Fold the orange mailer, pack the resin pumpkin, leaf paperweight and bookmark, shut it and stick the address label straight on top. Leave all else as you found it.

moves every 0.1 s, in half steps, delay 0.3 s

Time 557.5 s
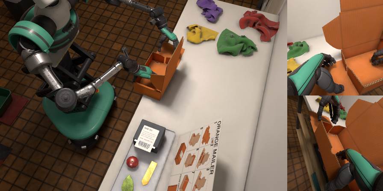C558 R499810477498600495597503525096t515492624i521606624m504606625r488607622l472604602e414763416 L531802522487588454408507538075t515499624i521408625m504407625r488408622l472406607e452779608

hold
hold
hold
hold
hold
Rt499500500
hold
hold
hold
Rm501495503
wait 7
Rm500496503
hold
hold
hold
Rm501496502
Rt500500499
hold
hold
Rt501500501
hold
hold
hold
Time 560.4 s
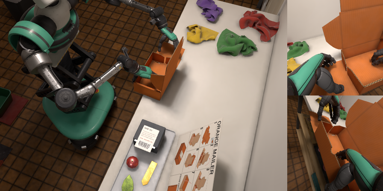C558 R498810477498600495597503525096t516492623i521606624m504606625r488607622l472604602e414763415 L531802522487588454408507538075t515499624i521408625m504407625r488408622l472406607e452779608

hold
Rt499500499
hold
hold
Rt499501500
Rt499501501
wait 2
Rt500501500
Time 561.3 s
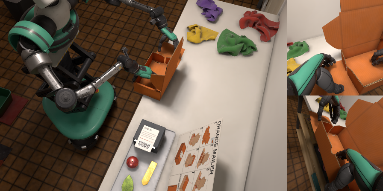C558 R498810477498600495597503525096t515492623i521606624m504607625r488607622l472604602e414763415 L531802522487588454408507538075t515499624i521408625m504407625r488408622l472406607e452779608

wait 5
Rm501496502
hold
Rt501500500
hold
hold
R495532496498500514500
hold
Rt499501500m501496503
hold
L503502504501498498500
L498500519502486490500
L493496534502476481500
L490492540501470474500
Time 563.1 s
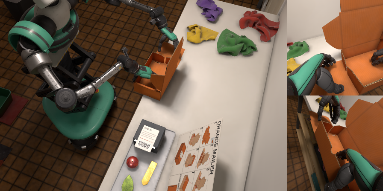C558 R499810477498600494597503525096t516493623i521606624m504606625r488607622l472604602e414763416 L531802522487588454408507538075t515499624i521408625m504407625r488408622l472406607e452779608

L489492539501470474500m500501500
L489492537501470474500
L489494537501470474500
L491494538501470474500
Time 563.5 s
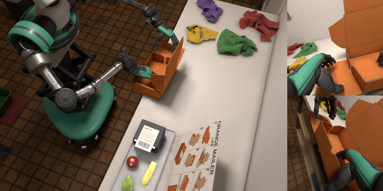C558 R499810477498600494597503525096t516493623i521606624m504606625r488607622l472604602e414763416 L530800528505589454405518525075t515499624i521408625m504407625r488408622l472406607e445779615

Rm501497502 L491496538500470476500
L489506537495474473500
L488516536492478470500
Rt499500500 L487522533488480468500
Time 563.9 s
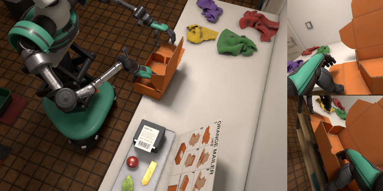C558 R499810477498600494597503525096t516493623i521606624m504606625r488607622l472604602e414763415 L528798536531585458407536504075t515499624i521408625m504408625r488408622l472406607e433783619

L487522532487480467500
L487524533487480467500
L487528532488480468500
L494542528490482473500
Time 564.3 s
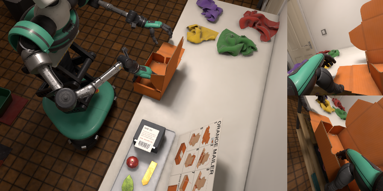C558 R499810477498600494597503525096t516493623i521606624m504606625r488607622l472604602e414763416 L525799544554574461417554487075t515499624i521408625m504408625r488408622l472406607e416792615

L501558521493488481500
L518566504
L536560488
L555538477
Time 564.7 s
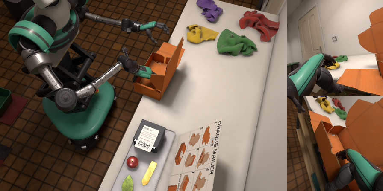C558 R499810477498600494597503525096t516492623i521606624m504606625r488607622l472604602e414763416 L523803551574557463433569472075t515499624i521408625m504408625r488408622l472406607e394802595

L559510477499498502500
L543474485
L521448499500498504500
L508434502498500514500e546482614
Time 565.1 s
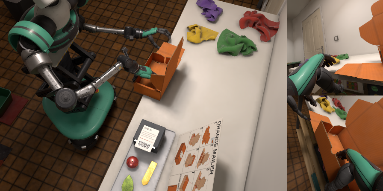C558 R499810477498600494597503525096t516492623i521606624m504606625r488607622l472604602e414763416 L529814550577553464436571470075t515499624i521408625m504408625r488408622l472406607e394806578

L506434496494500526500e567470626
Rm500497503 L508444488491502533500t501499500e579464601
L508454482491500538500e579468563
L508462477491500538500
